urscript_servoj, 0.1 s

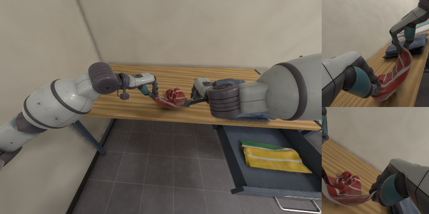R joints -34 131 54 137 23 -74 108, 680 -131 972, 42 0 -91, 91 1 42, 0, tips 19 53 153, 32 63 155, 7 62 153. L joints 77 53 -43 128 56 -55 24, 672 82 977, 25 -29 -92, -70 60 -38, 0, tips 19 -52 154, 29 -64 155, 5 -64 155. Torso joints 377. Base. Head 5 45. Camera 235 7 1329, 70 6 -71, 9 -100 0
servoj([-0.5970, 2.2893, 0.9427, 2.3900, 0.3941, -1.2830, 1.8799]) # right
rq_move(255) # right
set_thumb([0.019, 0.053, 0.153]) # right
set_index([0.032, 0.063, 0.155]) # right
set_middle([0.007, 0.062, 0.153]) # right
servoj([1.3400, 0.9250, -0.7482, 2.2364, 0.9734, -0.9577, 0.4198]) # left
rq_move(255) # left
set_thumb([0.019, -0.052, 0.154]) # left
set_index([0.029, -0.064, 0.155]) # left
set_middle([0.005, -0.064, 0.155]) # left
set_torso([0.377])
set_base([0.000, 0.000, 0.0000])
set_head([0.0875, 0.7854])

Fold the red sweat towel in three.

servoj([-0.5815, 2.2877, 0.9470, 2.3866, 0.4302, -1.2718, 1.8646]) # right
set_thumb([0.025, 0.083, 0.140]) # right
set_index([0.028, 0.041, 0.145]) # right
set_middle([0.007, 0.055, 0.150]) # right
servoj([1.3382, 0.9228, -0.7384, 2.2342, 0.9776, -0.9621, 0.4467]) # left
set_thumb([0.025, -0.084, 0.140]) # left
set_index([0.029, -0.043, 0.146]) # left
set_middle([0.006, -0.054, 0.150]) # left
set_base([0.000, 0.000, -0.0002])
